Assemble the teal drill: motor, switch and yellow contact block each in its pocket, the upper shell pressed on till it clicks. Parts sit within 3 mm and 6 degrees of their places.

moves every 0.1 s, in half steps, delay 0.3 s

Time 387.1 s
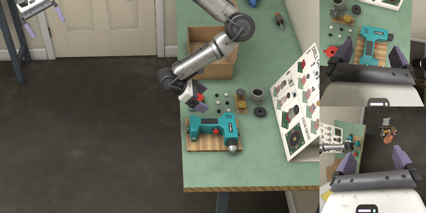C545 R406712557544578456412530463094e316712602 L535814574579561499498500400094e565744597

done
